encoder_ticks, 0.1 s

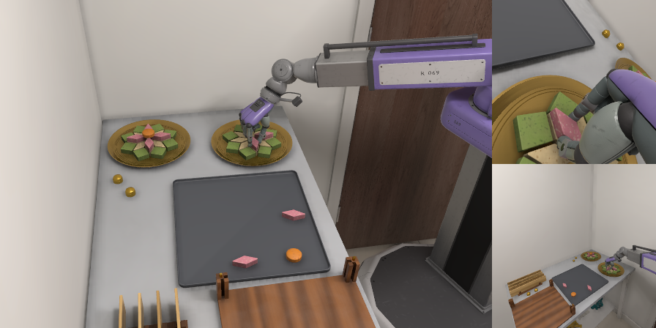R joints 48 77 124 34 -57 -65, 553 -418 858, 0 0 -100, 100 5 0, 3, tips 15 30 122, 15 65 123, 7 32 70, -8 28 65, -17 31 56. Torso joints 696. Camera 1209 662 1753, -40 -68 -61, -87 49 2
2596,2923,124,2437,1402,1305,3,15,30,122,15,65,123,7,32,70,-8,28,65,-17,31,56,696

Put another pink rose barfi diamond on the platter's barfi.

2596,2923,124,2436,1402,1306,0,16,34,121,15,62,123,7,32,70,-8,28,63,-16,31,57,696
